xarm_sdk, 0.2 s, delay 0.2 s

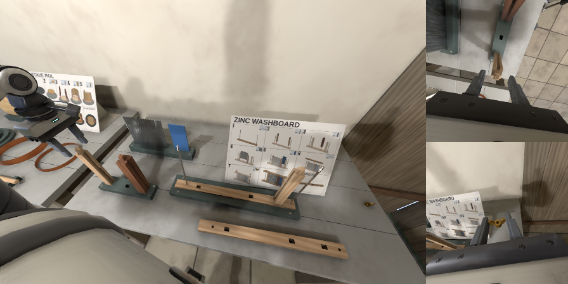R 496 -431 332, 82 39 -41, 43 -90 0, 35. L 222 566 254, 0 0 -100, -97 -23 0, 50. Base. Head 24 45. Camera 115 33 584, 65 29 -70, 41 -91 0
right.set_servo_cartesian([495.6, -430.6, 331.7, -179.4, -65.7, 24.7])
right.set_gripper_position(270)
left.set_servo_cartesian([221.8, 566.0, 253.6, -180.0, 0.0, -76.8])
left.set_gripper_position(384)
base.move(0.0, 0.0, 0.0)
head.move(24.0, 44.6)

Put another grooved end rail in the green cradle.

right.set_servo_cartesian([495.6, -430.6, 331.8, -179.4, -65.7, 24.7])
right.set_gripper_position(193)
left.set_servo_cartesian([222.5, 566.2, 224.7, -179.9, 0.0, -76.8])
